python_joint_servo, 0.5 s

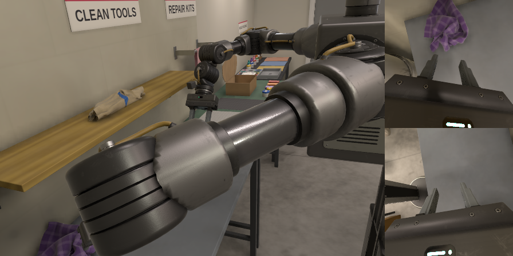R joints 87 41 -92 107 -55 10 -112, 507 -126 240, 0 57 -82, 100 1 0, 49. L joints 82 56 -116 102 -20 -26 -89, 601 354 118, 61 -17 -78, -45 -88 -16, 49. Torso joints 886. Base. Camera 128 759 637, 38 -84 -38, -92 -38 -8
right.servo_j([1.515, 0.714, -1.611, 1.876, -0.953, 0.179, -1.961])
right.gripper.move(0.049)
left.servo_j([1.433, 0.985, -2.031, 1.776, -0.353, -0.446, -1.555])
left.gripper.move(0.049)
torso.move(0.886)
base.move(0.000, 0.000, 0.000)

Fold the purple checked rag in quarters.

right.servo_j([1.513, 0.714, -1.611, 1.873, -0.952, 0.179, -1.964])
left.servo_j([1.365, 0.855, -1.977, 1.581, -0.458, -0.517, -1.269])
left.gripper.move(0.046)
